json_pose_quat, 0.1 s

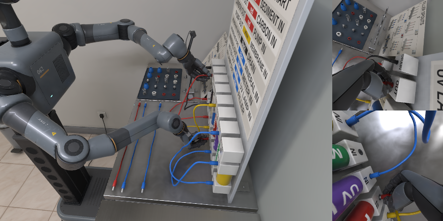R 746 -55 76, 83 48 -29, -21 -20 -96, 4, tips 14 38 123, 24 58 125, 6 60 125, -13 51 121. L 757 163 277, 87 -27 -41, 18 -60 78, 1, tips 14 -42 122, 25 -62 125, 6 -57 125, -13 -50 120. Base. Camera 662 -669 791, -10 74 -67, 99 10 -3
{"right": {"position": [0.746, -0.055, 0.076], "rotation": [0.506, -0.708, 0.376, -0.317], "gripper": 0.004, "thumb": [0.014, 0.038, 0.123], "index": [0.024, 0.058, 0.125], "middle": [0.006, 0.060, 0.125], "ring": [-0.013, 0.051, 0.121]}, "left": {"position": [0.757, 0.163, 0.277], "rotation": [0.332, 0.786, 0.298, 0.428], "gripper": 0.001, "thumb": [0.014, -0.042, 0.122], "index": [0.025, -0.062, 0.125], "middle": [0.006, -0.057, 0.125], "ring": [-0.013, -0.050, 0.120]}, "base": [0.000, 0.000, 0.000]}

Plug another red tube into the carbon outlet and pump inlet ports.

{"right": {"position": [0.751, -0.053, 0.074], "rotation": [0.508, -0.709, 0.375, -0.314], "gripper": 0.000, "thumb": [0.021, 0.068, 0.109], "index": [0.022, 0.037, 0.116], "middle": [0.006, 0.049, 0.121], "ring": [-0.013, 0.052, 0.121]}, "left": {"position": [0.769, 0.161, 0.275], "rotation": [0.336, 0.785, 0.294, 0.430], "gripper": 0.000, "thumb": [0.020, -0.067, 0.109], "index": [0.023, -0.043, 0.118], "middle": [0.006, -0.048, 0.120], "ring": [-0.013, -0.049, 0.120]}}
